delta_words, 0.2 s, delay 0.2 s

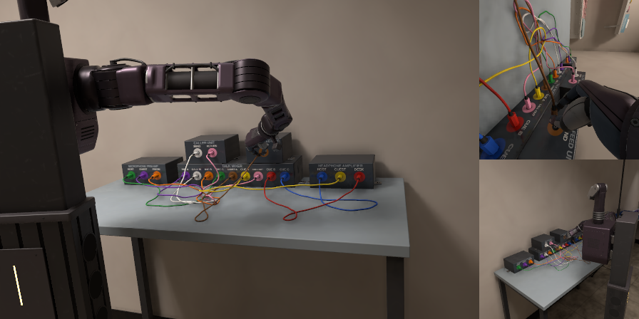R 47 233 1285, 22 68 70, -96 0 30, 2, tips 13 29 104, 14 49 106, 5 38 53, -8 36 47, -18 35 43. Base. Camera 363, -2 19 98, 100 8 0

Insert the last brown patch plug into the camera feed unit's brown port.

R right 2 up 1 away 7 close 2t501508498i501491497m500500500r500500500l500500500 B500500500
